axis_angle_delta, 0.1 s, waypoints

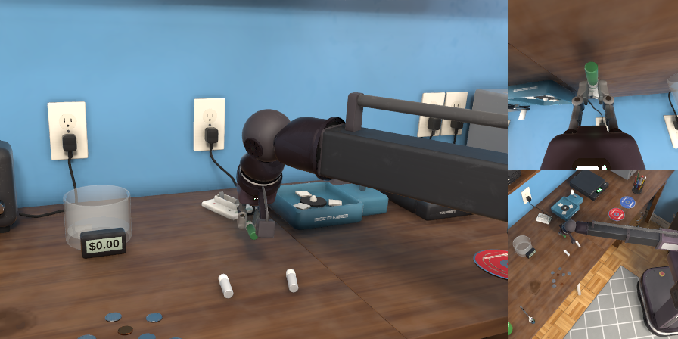R 357 880 56, 41 29 -86, -57 82 0, 13. Camera -404 565 394, 89 36 -29, 39 -92 4

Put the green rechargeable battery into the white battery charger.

position: 1.0 0.8 0.4; rotation: 0.77 0.32 0.56 7.4; gripper: 0.0
